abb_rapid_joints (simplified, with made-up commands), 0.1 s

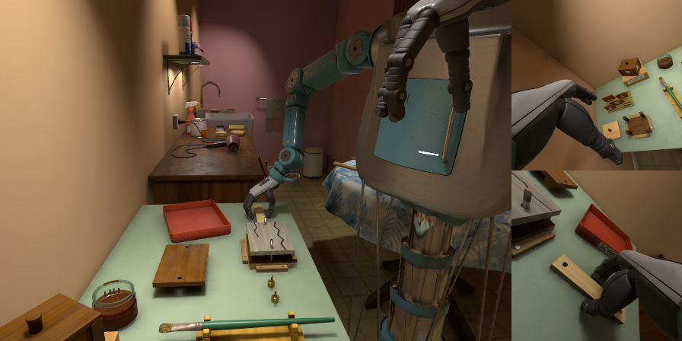R joints 4 76 -70 103 -23 -41 124, 249 -456 814, 0 0 -100, 92 -39 0, 42, tips 15 18 124, 24 75 125, 6 75 125. L joints 68 51 -39 124 60 -106 53, 444 247 1254, 0 0 -100, -100 0 0, 96, tips 15 12 123, 21 -106 124, 4 -106 125. Torso joints 453. Base. Camera 766 469 1279, -46 -85 -28, -88 47 1
T_ROB_R: MoveAbsJ [3.8,75.6,-70.1,102.6,-22.6,-41.2,124.4], v10, fine, tool0;
T_ROB_R: g_MoveTo 42.2;
T_ROB_R: Set_thumb [14.9,18.0,124.2];
T_ROB_R: Set_index [24.0,75.4,125.2];
T_ROB_R: Set_middle [6.1,74.9,125.1];
T_ROB_L: MoveAbsJ [67.9,50.9,-38.9,124.5,59.7,-105.7,52.7], v10, fine, tool0;
T_ROB_L: g_MoveTo 96.0;
T_ROB_L: Set_thumb [15.2,12.0,123.1];
T_ROB_L: Set_index [21.2,-105.7,124.2];
T_ROB_L: Set_middle [4.1,-106.2,125.3];
Set_torso [452.5];
Set_base [0.0,0.0,0.0];

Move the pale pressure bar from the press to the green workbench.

T_ROB_R: MoveAbsJ [3.8,75.5,-70.1,102.5,-22.7,-41.1,124.4], v10, fine, tool0;
T_ROB_R: g_MoveTo 45.2;
T_ROB_R: Set_thumb [14.8,17.3,124.2];
T_ROB_R: Set_index [24.0,77.9,125.2];
T_ROB_R: Set_middle [6.0,76.8,125.3];
T_ROB_L: MoveAbsJ [68.0,50.8,-38.9,124.5,59.7,-105.7,52.7], v10, fine, tool0;
Set_base [0.0,-0.1,0.0];
